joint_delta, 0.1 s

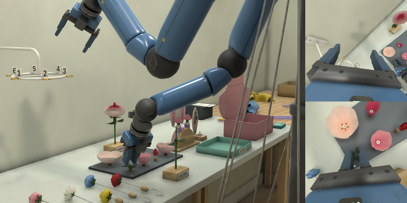R joints -43 16 54 -32 -63 -98, 485 24 833, 45 -22 -87, -43 -90 1, 22. L joints -9 24 114 2 -95 128, 648 118 1246, 68 -14 -72, -67 -52 -53, 94. Torso joints 845. Base. Camera -385 1310 1296, 51 -84 -16, -86 -52 0

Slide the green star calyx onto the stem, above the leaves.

R500502495499503502500 B500500500
